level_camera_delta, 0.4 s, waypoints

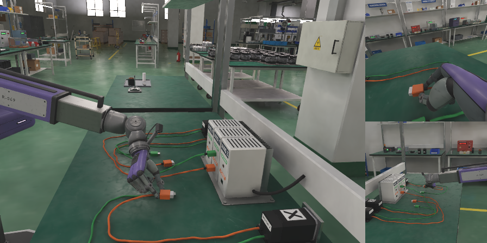R -52 446 672, 64 71 -29, -41 0 -91, 0, tips 15 34 122, 15 65 122, 6 33 78, -8 29 70, -17 31 62. Base. Camera 499, 1 32 95, 100 -4 0

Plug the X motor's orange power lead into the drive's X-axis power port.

R503478596500495500501t501507498i501492499m500500498r499500497l500501500 B500500500
